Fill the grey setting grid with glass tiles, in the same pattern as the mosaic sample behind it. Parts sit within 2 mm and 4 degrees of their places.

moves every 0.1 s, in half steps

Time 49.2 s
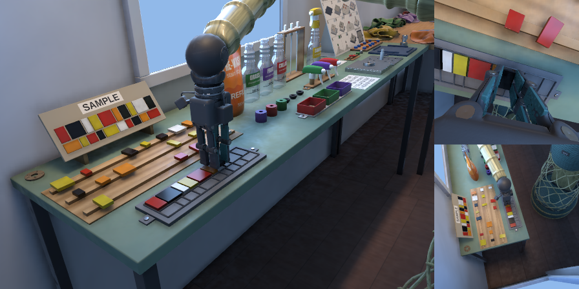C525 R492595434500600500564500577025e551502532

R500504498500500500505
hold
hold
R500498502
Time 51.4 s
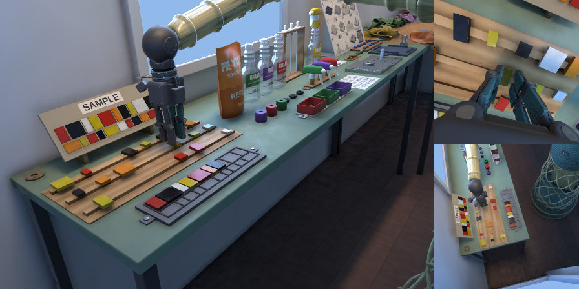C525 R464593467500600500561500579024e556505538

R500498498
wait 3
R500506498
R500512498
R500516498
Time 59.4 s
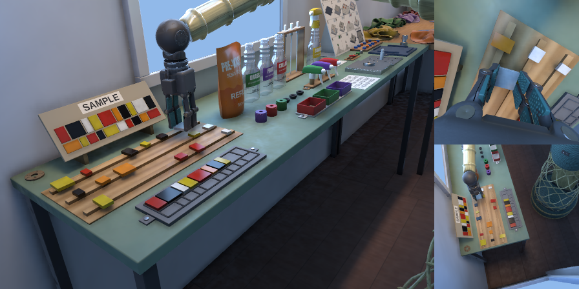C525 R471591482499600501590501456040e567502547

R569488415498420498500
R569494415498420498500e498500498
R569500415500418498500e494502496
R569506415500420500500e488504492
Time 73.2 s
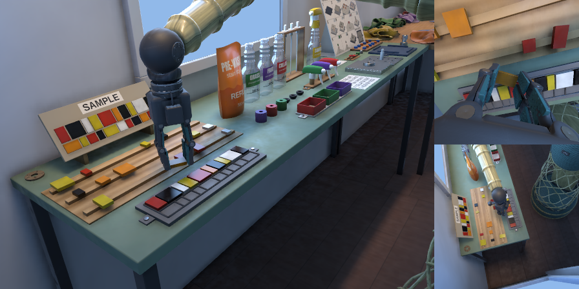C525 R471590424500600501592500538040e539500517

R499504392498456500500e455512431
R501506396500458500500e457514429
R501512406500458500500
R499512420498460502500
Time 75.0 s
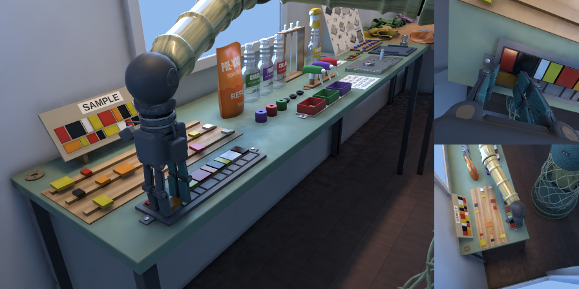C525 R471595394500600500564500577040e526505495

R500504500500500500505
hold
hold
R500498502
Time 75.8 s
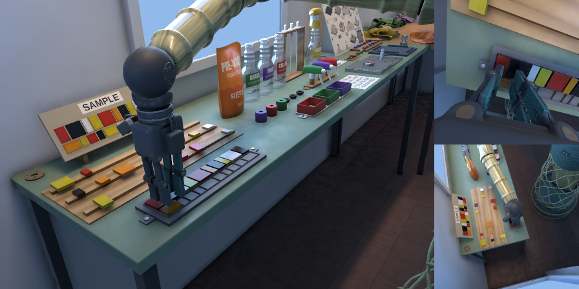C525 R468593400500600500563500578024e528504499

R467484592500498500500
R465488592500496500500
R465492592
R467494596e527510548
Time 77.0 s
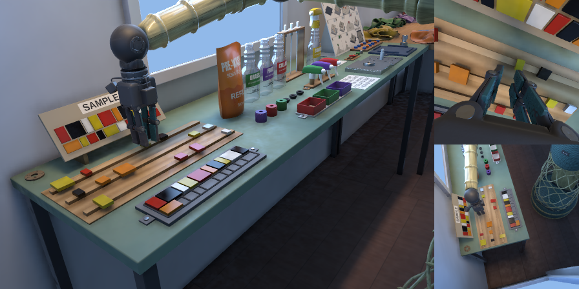C525 R447591461500600500559500581024e544507526

R483512544500498500500
R492512524500498500500
hold
R500500500
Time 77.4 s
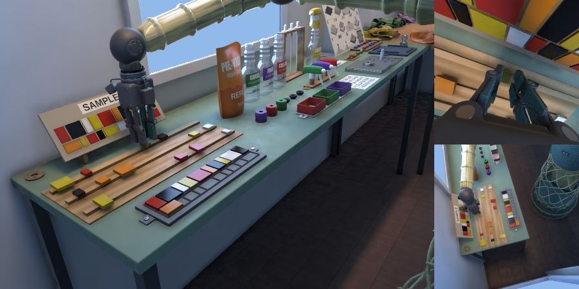C525 R444593468500600500558500582024e545509527

hold
hold
hold
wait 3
R500506500500498500500
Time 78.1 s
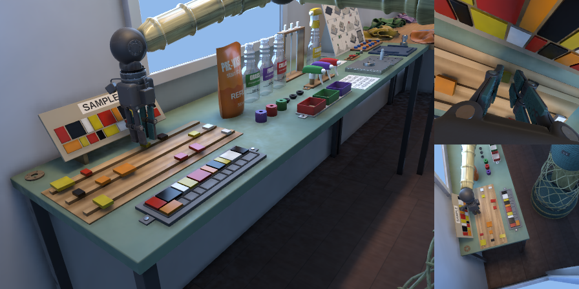C525 R444593468500600500558500582024e545508527

R500512498
R500514498
R500514500
hold
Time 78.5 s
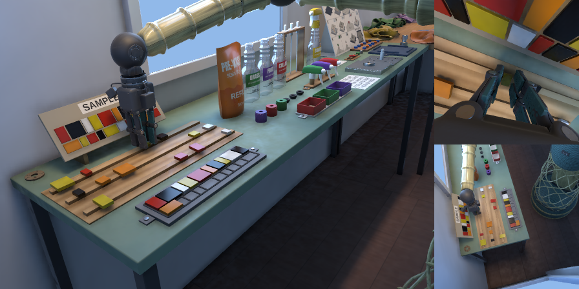C525 R444596468500600500557500582024e545510527

hold
R502500498500500500489
hold
hold
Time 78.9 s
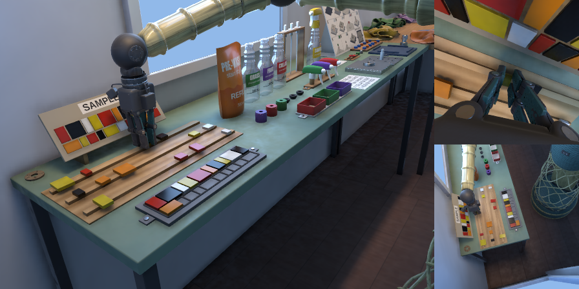C525 R444596468500600500557500582017e545510527

hold
R500498498
R504488490
R510476476500502500500e500496500
R525472450
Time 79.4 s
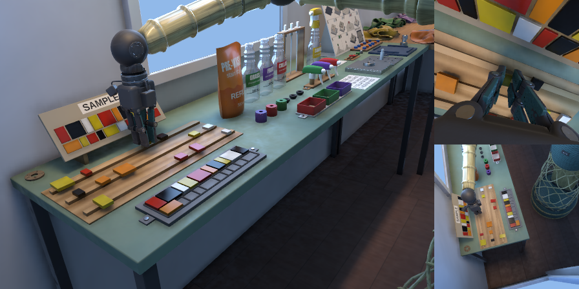C525 R446593464500600500558500582017e545509527

R535476426500502500500
R539482413500502500500
R539486413500504500500
R541492413
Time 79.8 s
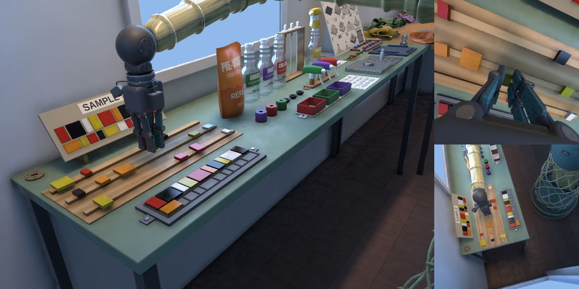C525 R454590446499600500559500580017e543506524

R541496413
R541498413500502498500
R541498411
R541500413500502500500
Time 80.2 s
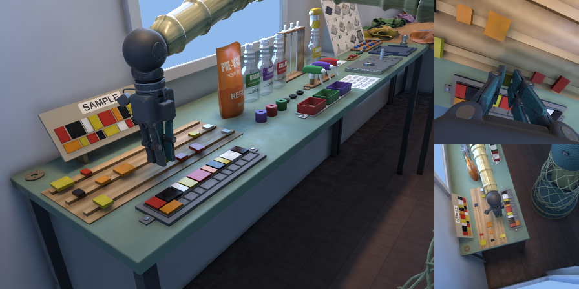C525 R463589427500600501560500580017e538503517

R541504413498502500500e478504468
R541506415498504500500
R539508417
R537510423500502500500
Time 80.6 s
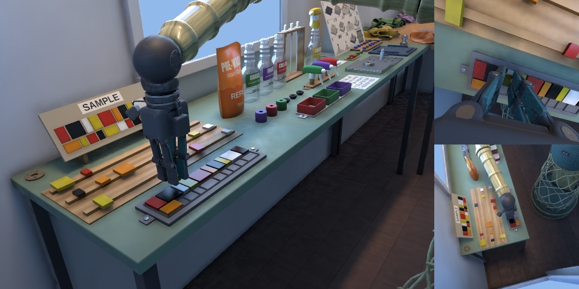C525 R471591409499600500562500578017e533503509

R531514432
R521514454500502500500
R512512476
R506506492
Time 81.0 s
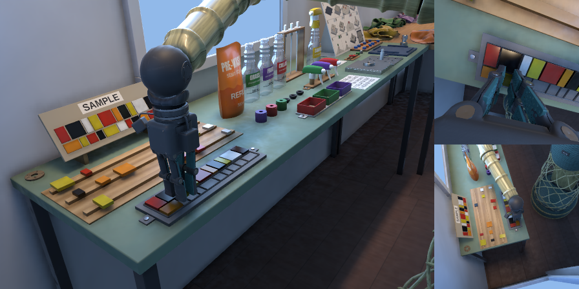C525 R476594400499600501563500578017e530503502

hold
R500500498
hold
hold
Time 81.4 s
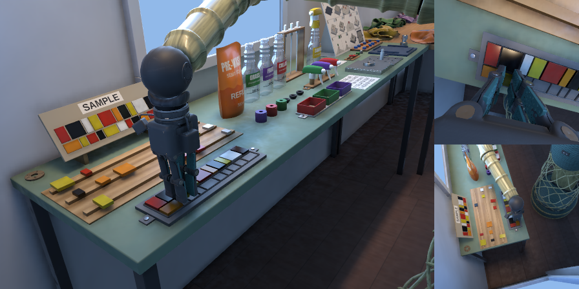C525 R476594400499600500563500578017e529503502

R500498502
hold
hold
hold
R500504500
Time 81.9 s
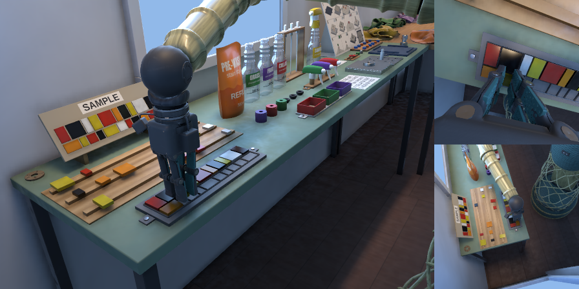C525 R475594400499600500563500578017e529503502

R500508500
R500510500
R500508498500502500510
R500504498500502500505
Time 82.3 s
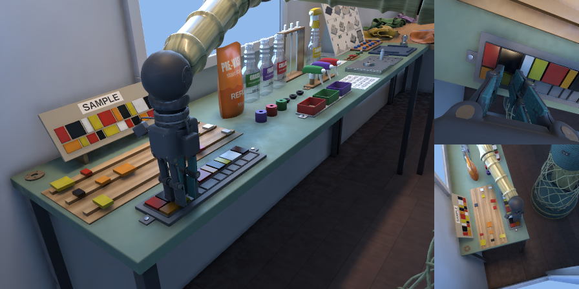C525 R475596400499600500564500577027e529504502

hold
hold
R500498502
R500488510
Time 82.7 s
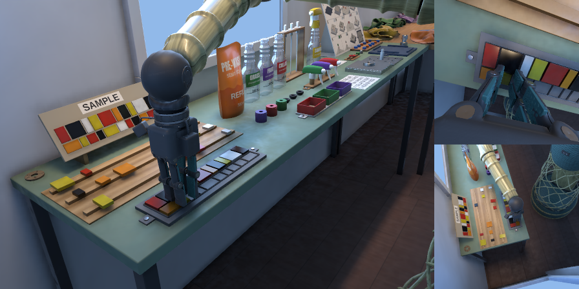C525 R475595400499600500564500577022e529504502

R498478526500500500510
R493472556500502500500
R491476584
R489482598500502500500e543500571
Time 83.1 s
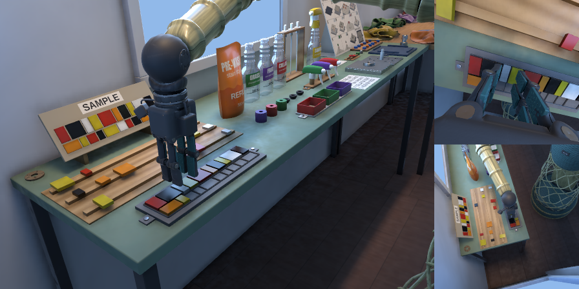C525 R474590414499600500565500576032e534501510

R489490602
R489498602500502498500
R487500602
R489506592500504500500
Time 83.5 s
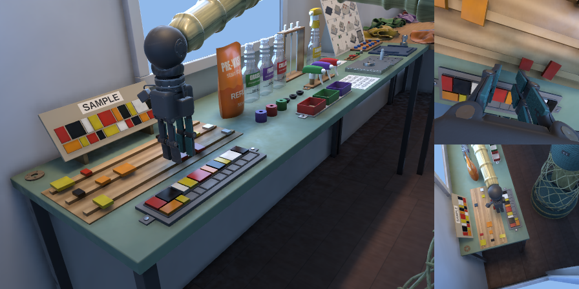C525 R471590437500600500566500575032e544502525

R493512578
R495514550
R496512522502502500500
R498508506
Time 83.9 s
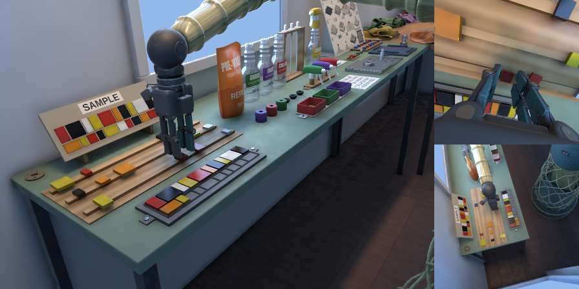C525 R470593446500600500567500574032e549504531

hold
hold
hold
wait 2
R500500498
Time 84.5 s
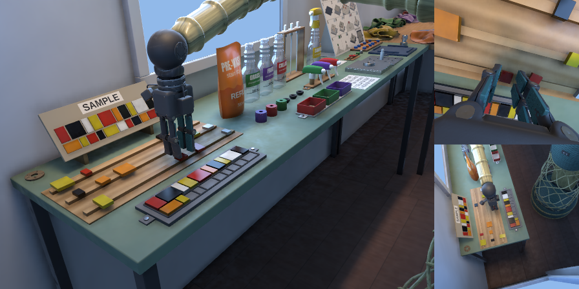C525 R470593446500600500567500574032e549504531

hold
hold
hold
R502504500
R502512500500502500500
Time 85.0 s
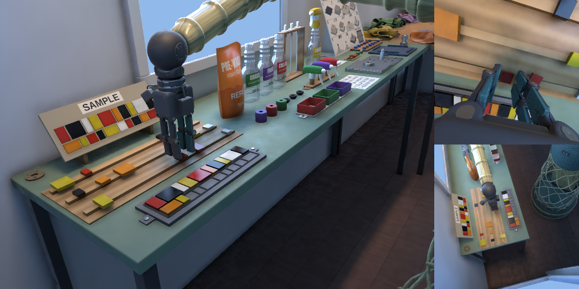C525 R470594446500600500567500574032e549504531

R500516500
R500514500
R500508500
hold
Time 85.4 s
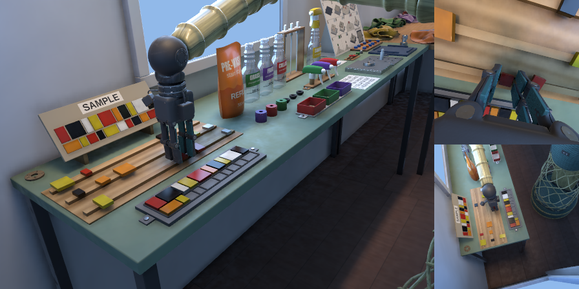C525 R470596446500600500568500574032e549505531

hold
R500500500500500500489
hold
hold
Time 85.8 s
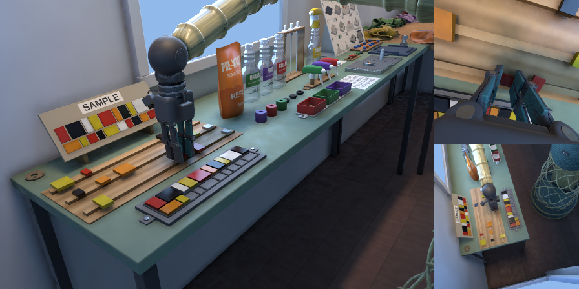C525 R470596446500600500568500574025e549505531

hold
R502492494e500502500
R504478486500498500500e500500500
R508470464e490492488
R513470434500498500500e478482472
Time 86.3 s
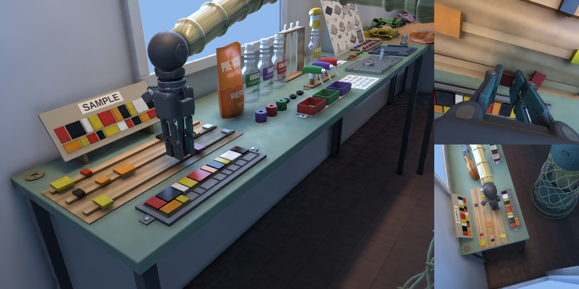C525 R471593443500600500567500574025e548505530

R519478412500496500500
R521488406
R521496406500498500500
R521502408500498500500
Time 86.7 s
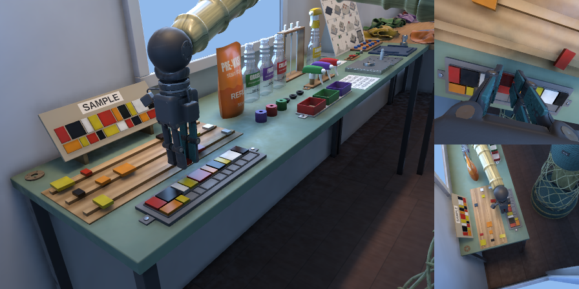C525 R475590424500600500566500575025e540501519

R521508410
R519514420498498500500
R515516440498496500500e475514462
R506516466
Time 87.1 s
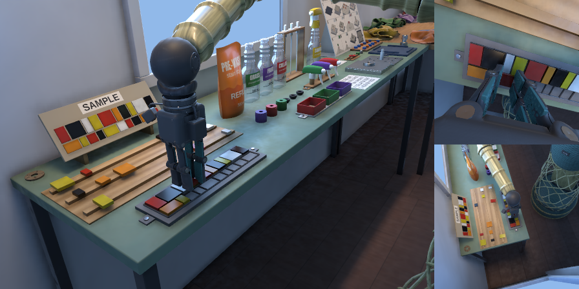C525 R479592407500600500564500577025e533502509

R502510484500498500500
R502504494
hold
hold
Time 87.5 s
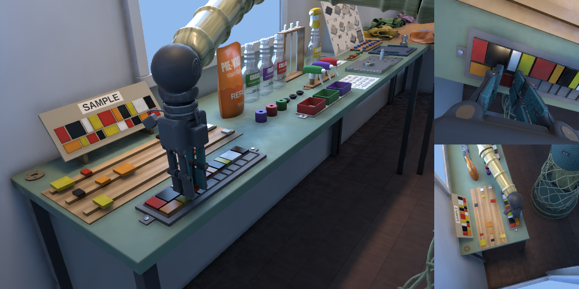C525 R479594405500600500563500577025e532503507

hold
hold
R500498500
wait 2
R500500500
hold
R500502500
R500506500
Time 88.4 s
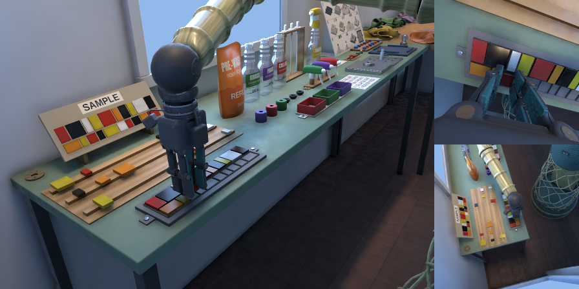C525 R479594405500600500564500577025e532503507

R500508500
R500508500
R500506498500500500510
R500504498500500500505
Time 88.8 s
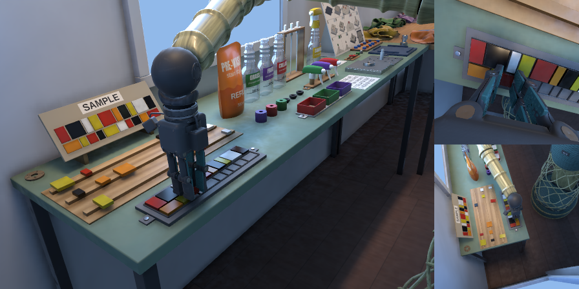C525 R479596405500600500564500577025e532504507

hold
R502500500
hold
hold
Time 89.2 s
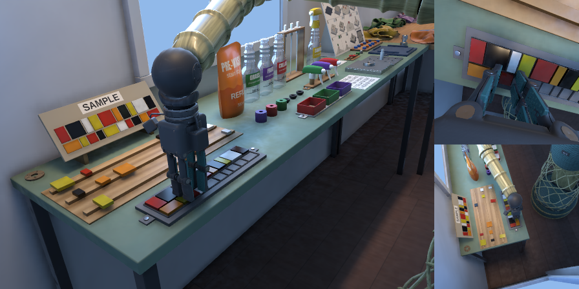C525 R479596405500600500564500577030e532504507

R492494500
R480484502
R458476503500500500494
R428476507
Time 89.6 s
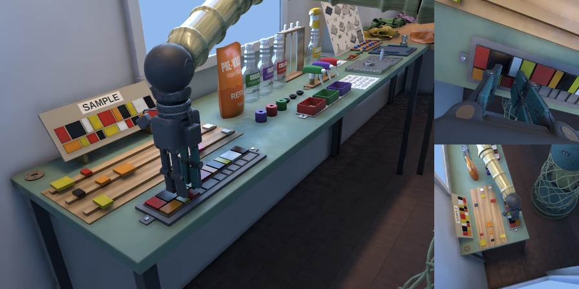C525 R475593405500600500564500577030e531503506

R406480509
R394488509
R390492508
R390496510500498502500
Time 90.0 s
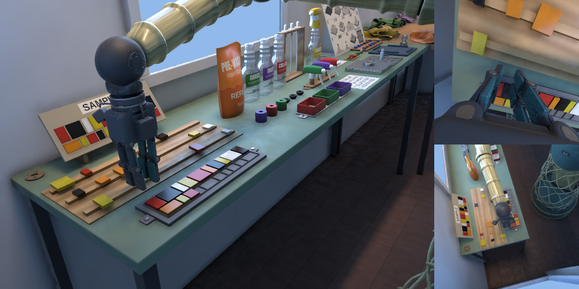C525 R452589408501600500563500577024e527504497

R390500510
R388502510
R396506509
R410510507
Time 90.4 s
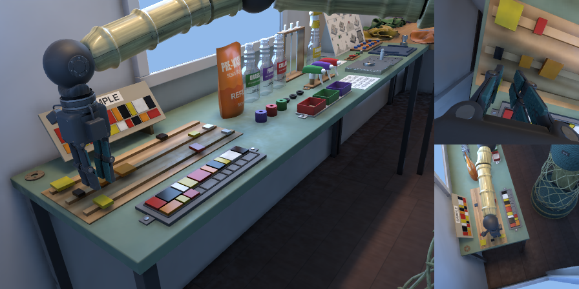C525 R429590410501600500563500578024e521510484

R434514505
R462516503
R482512502
hold
